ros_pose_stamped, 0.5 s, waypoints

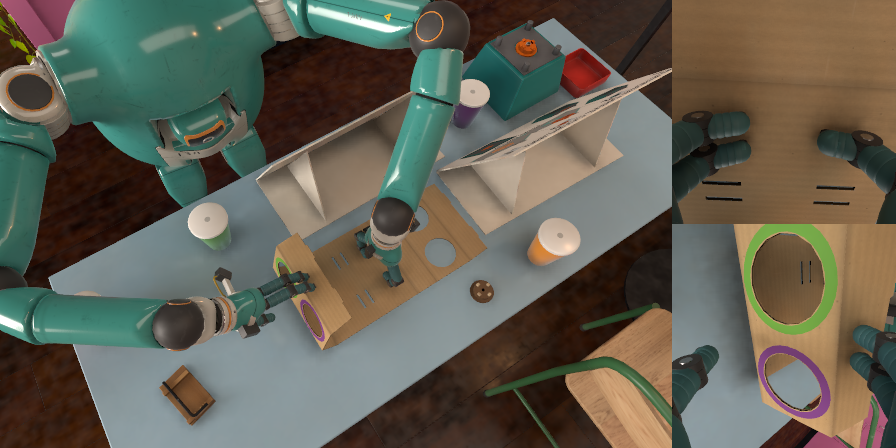R 530 -5 868, -3 68 -74, -2 74 68, 103, tips 0 -60 146, 12 60 146, -12 60 146. L 522 208 763, 0 -4 -100, 100 5 0, 45, tips 0 32 130, 12 -31 130, -12 -31 131. Base. Camera 786 -31 1706, -38 20 -90, 48 88 -1
right_pose: {position: {x: 0.5301, y: -0.0053, z: 0.8677}, orientation: {x: 0.017, y: -0.932, z: -0.363, w: 0.012}}
right_gripper: {position: 0.1027}
right_thumb: {thumb_x: 0.0000, thumb_y: -0.0600, thumb_z: 0.1456}
right_index: {index_x: 0.0115, index_y: 0.0596, index_z: 0.1463}
right_middle: {middle_x: -0.0115, middle_y: 0.0599, middle_z: 0.1464}
left_pose: {position: {x: 0.5222, y: 0.2083, z: 0.7628}, orientation: {x: 0.688, y: 0.725, z: -0.016, w: 0.014}}
left_gripper: {position: 0.0452}
left_thumb: {thumb_x: 0.0000, thumb_y: 0.0317, thumb_z: 0.1298}
left_index: {index_x: 0.0115, index_y: -0.0307, index_z: 0.1304}
left_middle: {middle_x: -0.0115, middle_y: -0.0306, middle_z: 0.1309}
base: {forward: 0.0000, left: 0.0000, turn_left: 0.000}

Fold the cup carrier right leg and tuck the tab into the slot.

right_pose: {position: {x: 0.5285, y: 0.0432, z: 0.8434}, orientation: {x: 0.017, y: -0.932, z: -0.361, w: 0.012}}
right_gripper: {position: 0.1018}
right_thumb: {thumb_x: 0.0000, thumb_y: -0.0605, thumb_z: 0.1456}
right_index: {index_x: 0.0115, index_y: 0.0581, index_z: 0.1472}
right_middle: {middle_x: -0.0115, middle_y: 0.0582, middle_z: 0.1473}
left_pose: {position: {x: 0.5215, y: 0.2092, z: 0.7532}, orientation: {x: 0.688, y: 0.725, z: -0.017, w: 0.018}}
left_gripper: {position: 0.0483}
left_thumb: {thumb_x: 0.0000, thumb_y: 0.0322, thumb_z: 0.1305}
left_index: {index_x: 0.0115, index_y: -0.0367, index_z: 0.1354}
left_middle: {middle_x: -0.0115, middle_y: -0.0300, middle_z: 0.1309}
base: {forward: -0.0001, left: 0.0000, turn_left: 0.000}
